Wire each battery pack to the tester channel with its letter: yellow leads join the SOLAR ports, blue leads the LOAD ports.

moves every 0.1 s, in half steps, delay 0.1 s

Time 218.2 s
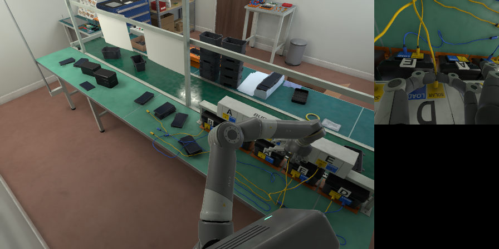C542 R624734443504595530418486556000t500486658i530606670m500508660r470607670e528648395

R496494515i500502499r500502499
R502496515
R509496515t500504498m500493497
R512496518t500505497m500493496
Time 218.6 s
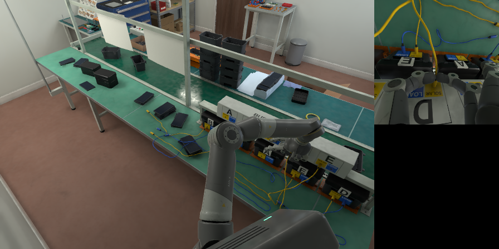C542 R624733444504595530419486556000t500485658i530608669m500508660r470608669e528648395

R511496522m500492496r500499500
R510496523t500506497i500499501m500491496r500499501
R510496517i500498501m500490495r500498501
Rt500507496i500497502m500490494r500497502
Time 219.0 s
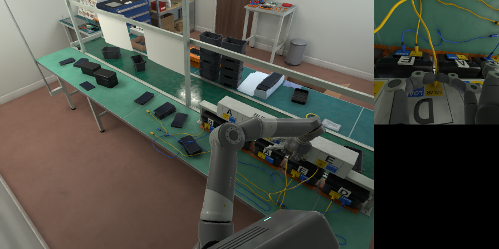C542 R624733445504596529419486556000t500485658i530608669m500508660r470608669e530649395

Ri500496502m500489494r500496502
Rt500508495i500496502m500488493r500497502
Ri500496502r500496502
Rt500509495i500496502m500487492r500496502
Ri500496502m500486492r500496502
R505496512t500510494i500496502m500485491r500496502
R497498503i500496502r500496502
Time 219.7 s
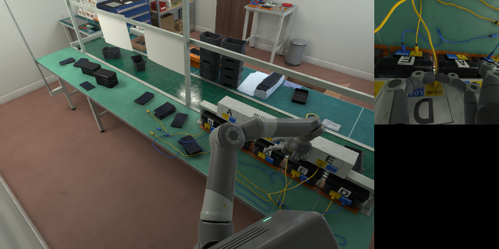C542 R624733445504596529419486557000t500486658i530601673m500508660r470601673e530649395

R494498498t500508495i500501500m500487492r500501500
Rt500502497i500512494m500498496r500512493
Rt500496499i500520488m500508499r500516490
Rt500494500i500520486m500511501r500516489
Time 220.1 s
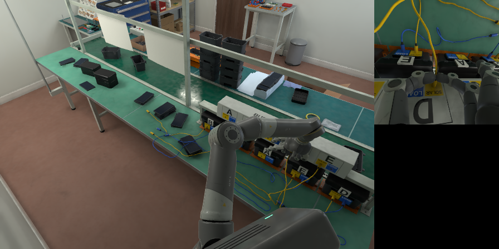C542 R624733445504595530419486556000t500485658i530602673m500508660r470602673e529648395

Rt500493500i500514489m500511502r500514490
Rt500496500i500509493m500506501
Rm500502500r500506495
Rr500504497
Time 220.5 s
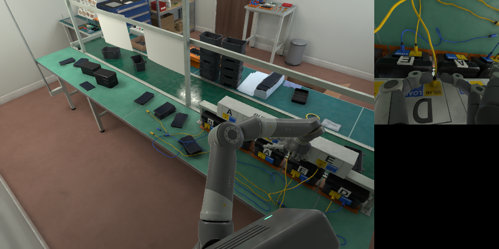C542 R624733445504595530418486556016t500479658i530623658m500519660r470620660e528648395

hold
hold
R497500497
R489496487
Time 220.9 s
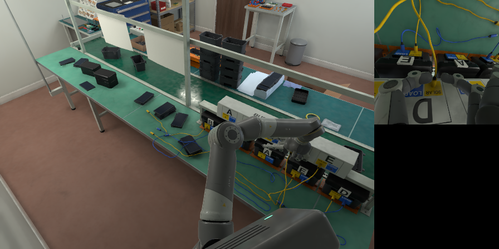C542 R624733445504595530418486556017t500479657i530625657m500519660r470625657e528648395

R478488473
R465476460e459474489
R456466447498494499500
R456470424497478497500
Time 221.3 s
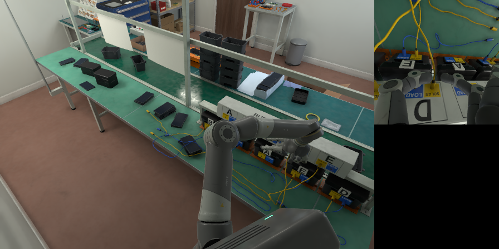C542 R619730440504595531418486556017t500479658i530625657m500519660r470625657e523644394

R461480405495458497500
R467492398495446497500
R471502399495440495500e494476482
R476510403493438494500
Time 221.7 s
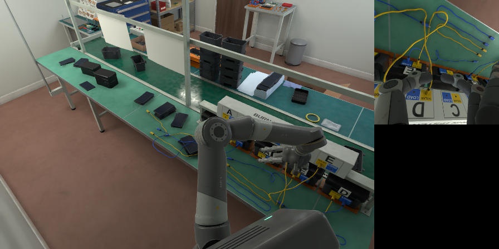C542 R610726421499596529406490532017t500479658i530625657m500519660r470625657e516635387

R484520413495438495500
R497536427497438497500
R506552438496438499500
R515564450498440499500e558538524
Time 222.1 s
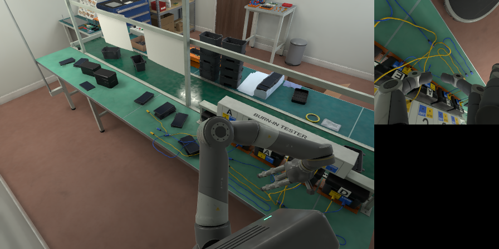C542 R606731401491597525401495484017t500479658i530625657m500519660r470625657e519633386

R519572460500440500500
R524578473498442499500
R526582488498450499500
R524574517500470500500
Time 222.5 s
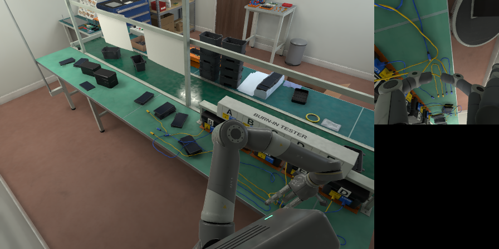C542 R610746392481597517419495441017t500479658i530625657m500519660r470625657e532643391

R519556536
R513534530
R506518518501500498500
R504506509
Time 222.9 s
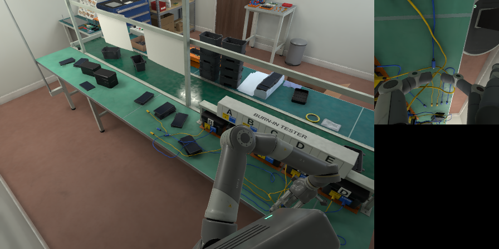C542 R615759397478597514428494431017t500479658i530625657m500519660r470625657e540653395

hold
hold
hold
hold
R499520498
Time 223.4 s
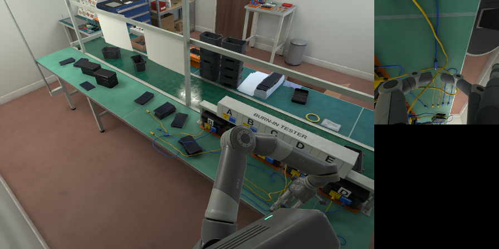C542 R615760398479597514428495431017t500479658i530625657m500519660r470625657e540653395

R499540498
R499558498e506540516
R499566498499500498500
R499558498
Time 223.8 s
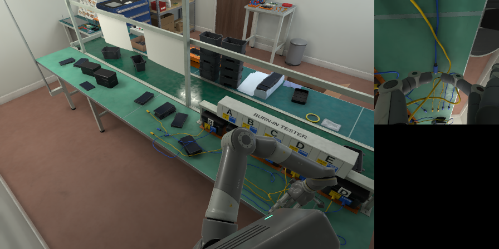C542 R615768398479597514428495431017t500479658i530625657m500519660r470625657e541658397

R499540498
R501524496
R500514500
R499506502
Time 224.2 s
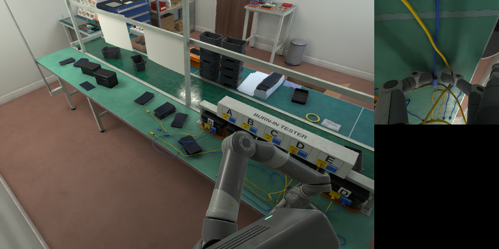C542 R615778397480597514428495431017t500479658i530625657m500519660r470625657e542665399

hold
hold
Rt500505500m500495500
hold
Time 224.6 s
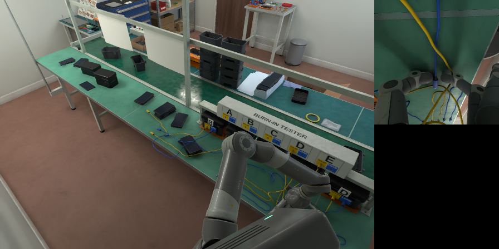C542 R615779397480597514428495431016t500479657i530625657m500519660r470625657e543665399

hold
Rt500504500m500495500
Rm500495500
Rt500503500m500495500
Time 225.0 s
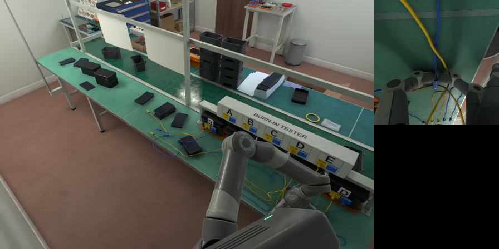C542 R615779397480597514428495431005t500484658i530625657m500512660r470625657e543665399

Rt500504500m500495500
Rt500504500m500495500
R503498497t500501500m500498499
R506492491t500503498i500497503m500494497r500498502
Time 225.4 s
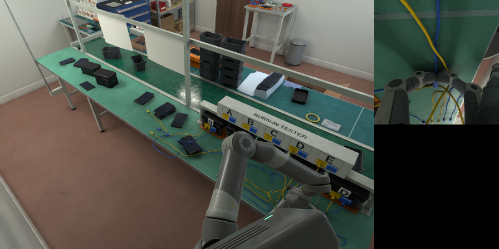C542 R615779397480597514428495431000t500486658i530625657m500509661r470625657e542665399

R515490483i500496504r500496503
R525492476i500495504m500493496r500496504
R528488472t500504498i500495504r500495504
R525476476t500505497i500495504m500492495r500492506
